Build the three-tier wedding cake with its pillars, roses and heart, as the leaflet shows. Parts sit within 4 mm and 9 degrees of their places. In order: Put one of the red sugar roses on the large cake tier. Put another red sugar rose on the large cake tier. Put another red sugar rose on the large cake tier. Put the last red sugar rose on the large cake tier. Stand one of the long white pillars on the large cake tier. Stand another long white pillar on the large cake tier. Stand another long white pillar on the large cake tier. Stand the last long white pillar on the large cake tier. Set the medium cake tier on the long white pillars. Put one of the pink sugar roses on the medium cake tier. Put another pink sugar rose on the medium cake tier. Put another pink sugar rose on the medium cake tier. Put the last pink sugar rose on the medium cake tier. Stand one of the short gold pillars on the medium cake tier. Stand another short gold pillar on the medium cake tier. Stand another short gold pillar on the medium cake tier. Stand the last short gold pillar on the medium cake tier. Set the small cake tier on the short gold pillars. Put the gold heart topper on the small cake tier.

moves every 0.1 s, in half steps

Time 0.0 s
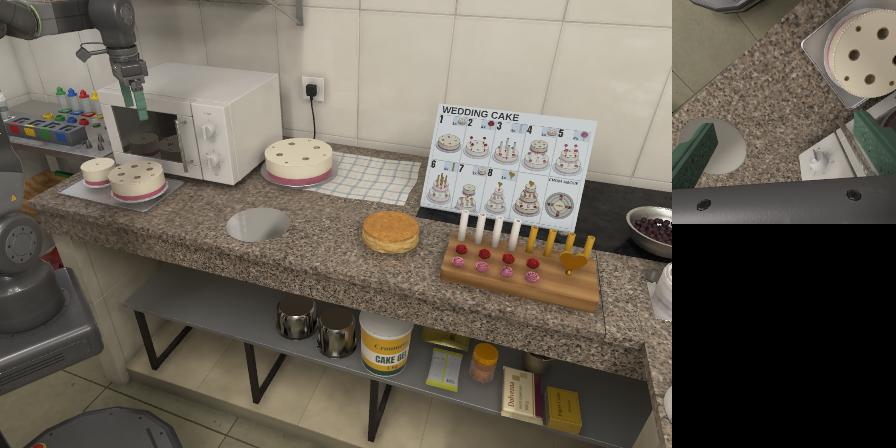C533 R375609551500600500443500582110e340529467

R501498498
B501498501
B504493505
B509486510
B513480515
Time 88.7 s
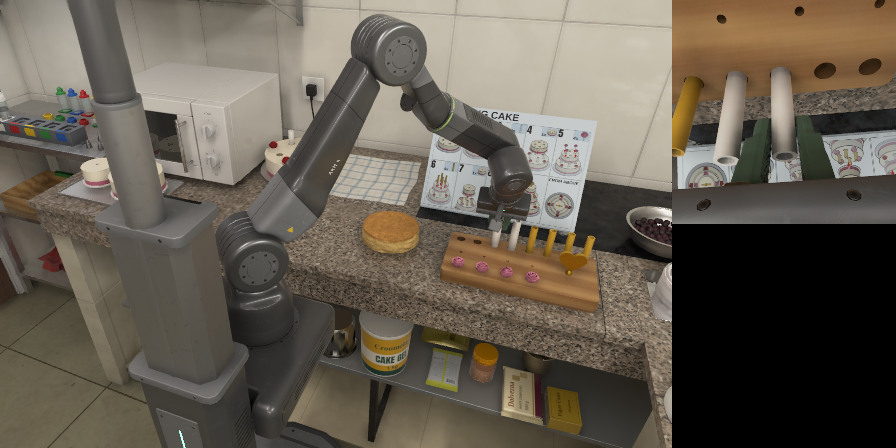C533 R601665501518587547407500536018e522550461

hold
hold
R498500499500500500493
R498500499500500500504
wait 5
R496490499
R496478499
R498460499
R496446501
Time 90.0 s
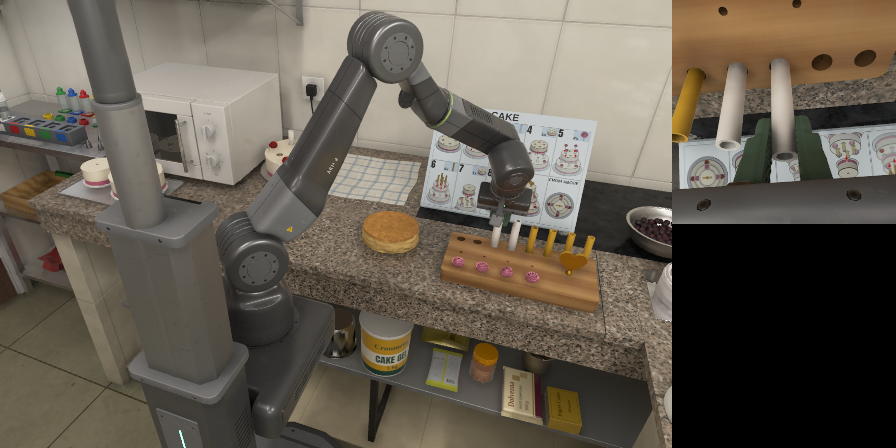C533 R601661501518587547407500536018e520549460

R482436511500498500500
R465434524
R439450548500496500500
R414470567500494500500
R400484577500494500500
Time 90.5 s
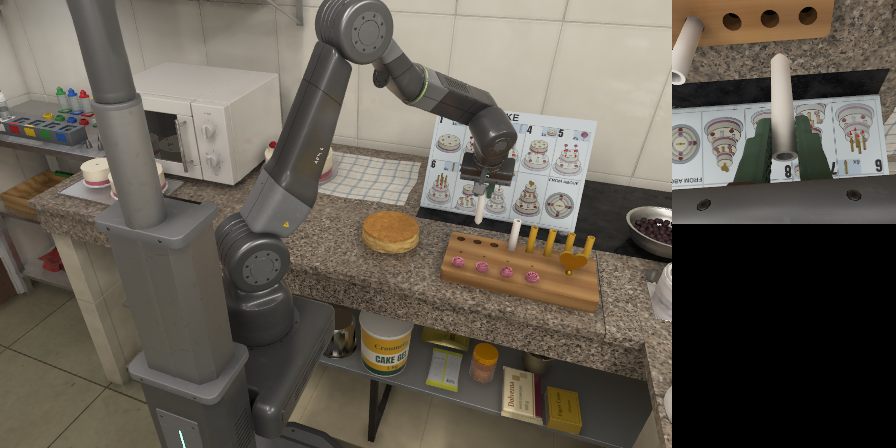C533 R588647511516587547406500533018e506540461

R397490578500492500500
R395492578500490500500
R395490578500488500500
R395490580502486501500
R395490580502486501500
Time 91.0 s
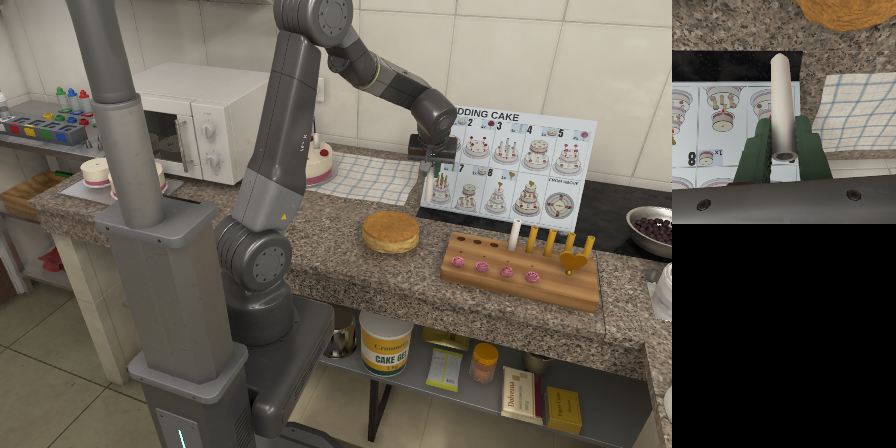C533 R559645533512587548403500524018e491536465

R395490578499484502500
R395490578499484502500
R397492578502484501500
R397490578502484501500
R395490578500484500500
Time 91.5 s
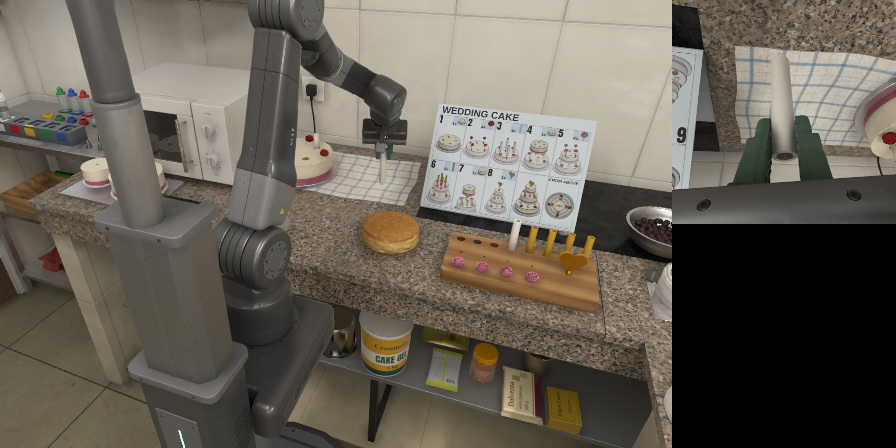C533 R531642556505587549400500509018e480535471

R395492578500484500500
R397490578501484503500
R398490576501484503500
R398492576502486501500
R398490576502486501500
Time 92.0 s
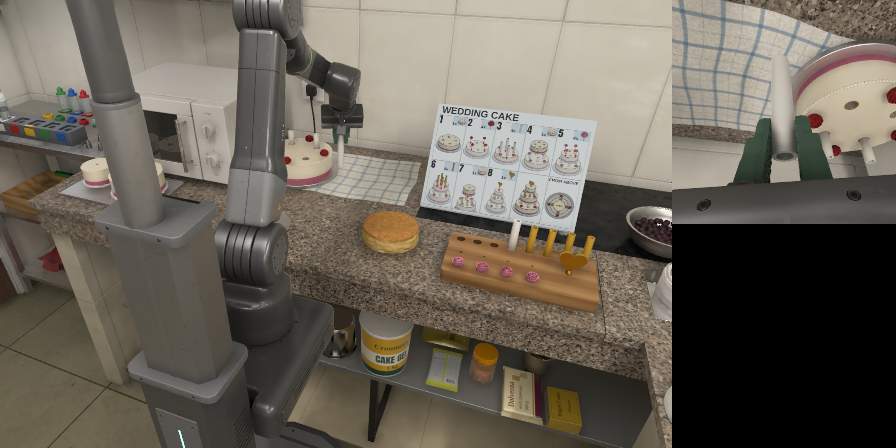C533 R502640578497587549400500495018e471537480

R396490576500488500500
R398490576500490500500
R398490576501492503500
R403492574501492503500
R417502564
